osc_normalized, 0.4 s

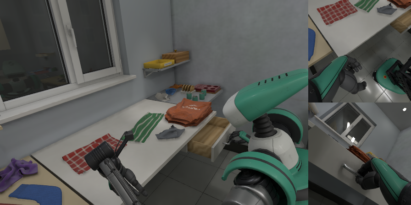R 383 -462 690, 85 0 -53, 53 2 85, 0, tips 15 42 123, 21 53 124, 5 50 124, -13 56 121, -28 58 110. L 420 400 949, -58 -28 -77, -81 29 50, 40, tips 15 -20 124, 21 -75 126, 4 -74 125, -13 -75 122, -28 -77 109. Base. Camera 47 728 1442, 60 -72 -35, -78 -61 -9

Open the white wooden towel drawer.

[-0.062, 0.000, 0.000, 0.000, 0.000, 0.000, 1.00, 0.000, 0.000, 0.000, 0.000, 0.000, 0.000, 0.000, 0.000, 0.000, 0.000, 0.000, 0.000, 0.000, 0.000, 0.000, 0.000, 0.000, 0.000, 0.000, 0.000, 0.000, 0.17, 0.000, 0.000, 0.000, 0.000, 0.000, 0.000, 0.000, 0.000, 0.000, 0.000, 0.000, 0.000, 0.000, 0.000, 0.000, 0.000, 0.000, 0.000]
